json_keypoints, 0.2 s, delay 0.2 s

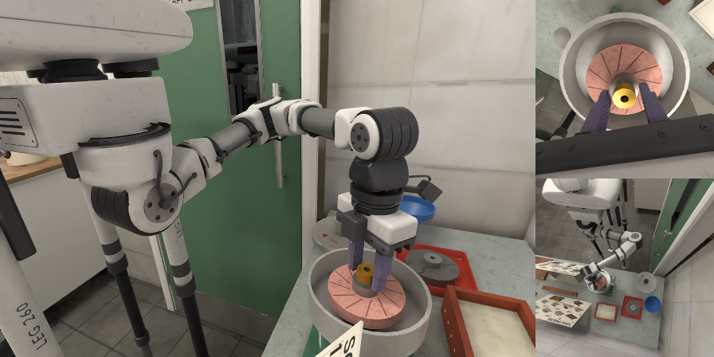R 582 108 203, 0 0 -100, 74 -67 0, 42. Base. Camera 595 -263 513, -40 83 -38, 91 42 -5
{"arm": {"points": [582.3, 108.5, 323.2, 559.1, 128.9, 203.1, 605.0, 87.2, 203.2]}, "base": [0.0, 0.0, 0.000]}

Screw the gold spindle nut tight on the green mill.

{"arm": {"points": [582.0, 108.9, 324.0, 551.9, 102.3, 203.9, 612.8, 114.2, 204.0]}, "base": [0.1, 0.0, 0.000]}
